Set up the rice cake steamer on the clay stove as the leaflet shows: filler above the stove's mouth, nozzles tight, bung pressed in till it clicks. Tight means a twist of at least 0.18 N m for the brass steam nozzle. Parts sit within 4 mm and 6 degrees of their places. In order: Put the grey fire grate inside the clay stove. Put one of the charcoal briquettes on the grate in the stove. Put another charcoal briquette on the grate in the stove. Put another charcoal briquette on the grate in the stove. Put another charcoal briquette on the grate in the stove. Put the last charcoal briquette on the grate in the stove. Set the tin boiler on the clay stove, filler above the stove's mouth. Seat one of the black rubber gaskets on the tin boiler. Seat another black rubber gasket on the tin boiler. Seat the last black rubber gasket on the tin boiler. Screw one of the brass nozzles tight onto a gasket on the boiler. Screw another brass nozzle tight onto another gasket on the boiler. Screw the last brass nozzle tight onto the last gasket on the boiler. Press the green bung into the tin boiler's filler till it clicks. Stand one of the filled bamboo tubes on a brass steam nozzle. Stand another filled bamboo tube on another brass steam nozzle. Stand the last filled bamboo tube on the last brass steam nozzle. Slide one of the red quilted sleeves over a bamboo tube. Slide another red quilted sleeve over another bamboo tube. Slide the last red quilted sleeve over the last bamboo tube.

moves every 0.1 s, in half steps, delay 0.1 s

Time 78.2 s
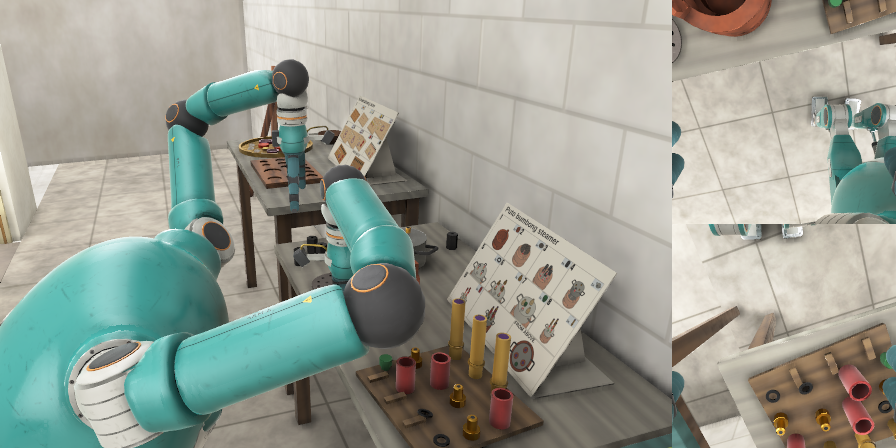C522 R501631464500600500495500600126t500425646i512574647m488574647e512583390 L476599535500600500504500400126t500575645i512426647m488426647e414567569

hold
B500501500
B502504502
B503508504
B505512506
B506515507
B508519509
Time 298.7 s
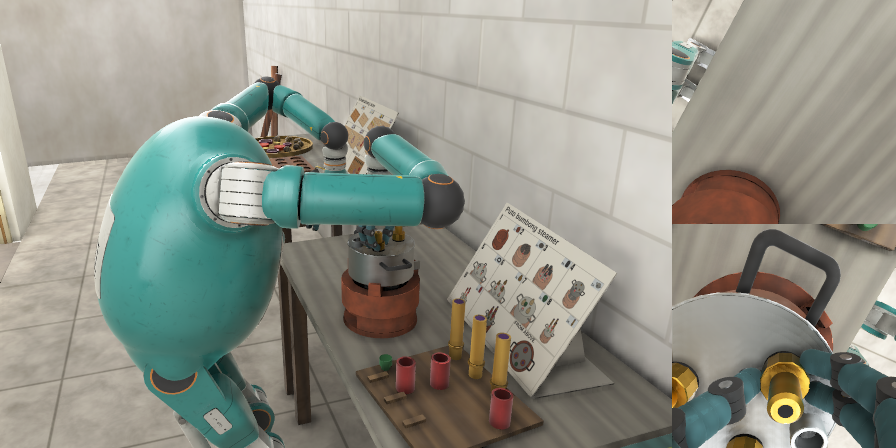C522 R521637560499600500430499429023t500479645i512518646m488520646e542588489 L494647623500600501567500575126t500595632i512407634m488407634e445569675

R498508499500570500500t500526488i500480492m500480493
R498512499498588499500m500480492
R498512499498592499500
R498510499500592500500
R500510500500592500500
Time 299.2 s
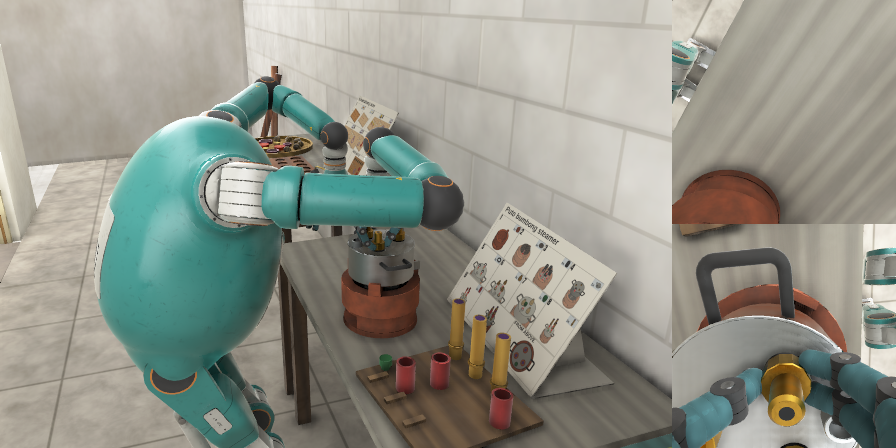C522 R521637560500600500402500481021t500480644i512518646m488519646e542589489 L494647623500600501567499575126t500595632i512407634m488407634e445569675

R500510500499592502500
R500510500497592501500
R501510498497592501500
R500510500498594499500
R501510498500592500500
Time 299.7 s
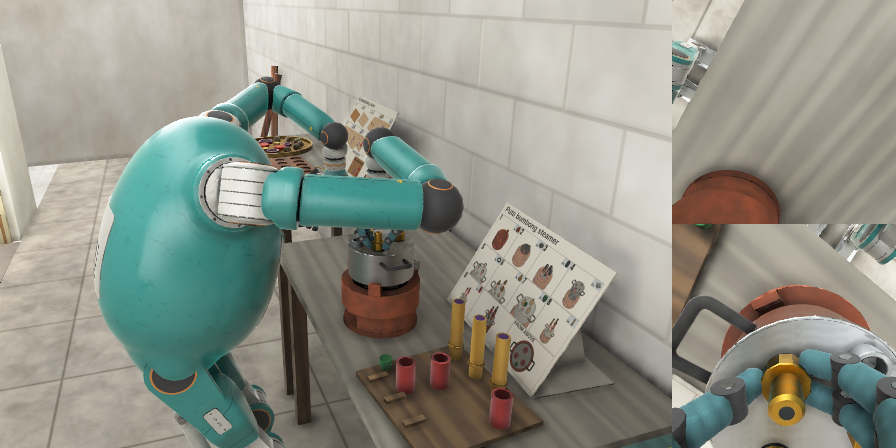C522 R520637560499600500420499561021t500480644i512518646m488519646e541590489 L494647623500600501567500575126t500595632i512407634m488407634e445569675

R501510498500592500500
R500510500499594502500
R500510500497592501500
R500510500498592499500
R501510498498592499500
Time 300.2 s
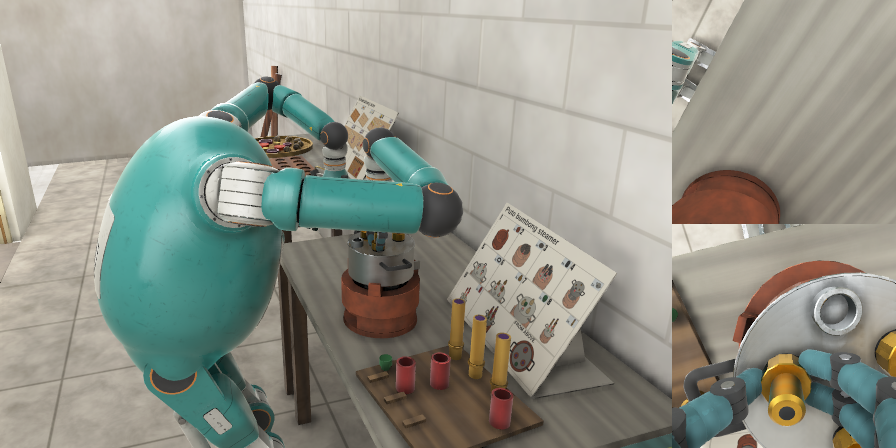C522 R520638560499600501493499600021t500480644i512518646m488519646e541592489 L494647623500600501567500575126t500595632i512407634m488407634e445569675

R503510499498592499500
R503510499497594501500
R503510499499594502500
R503510499499586502500
R501510498498562499500
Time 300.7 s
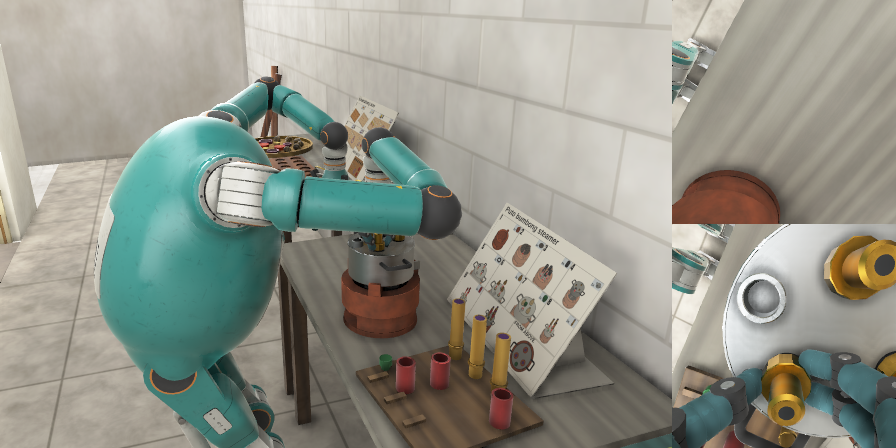C522 R520638561499600501570500571021t500480644i512518646m488519646e541593489 L494647623500600501567499575126t500595632i512407634m488407634e445569675

R501510498498542499500
R501512498497532501500
R501512498499530502500
R501510498499532502500
R501510498499532502500
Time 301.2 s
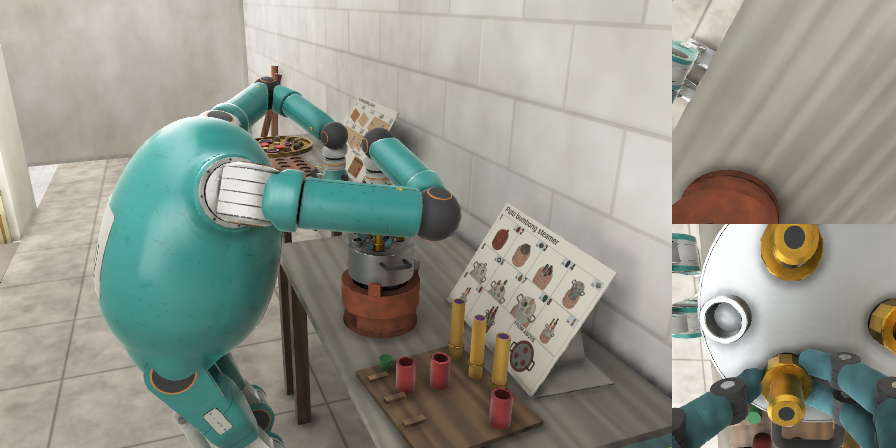C522 R520638561500600501593500537021t500480644i512518646m488519645e541594490 L494647623500600501567499575126t500595632i512407634m488407634e445569675

R501510498497532501500
R501510498498530499500
R501512498498530499500
R501512498499532502500
R502510496499532502500
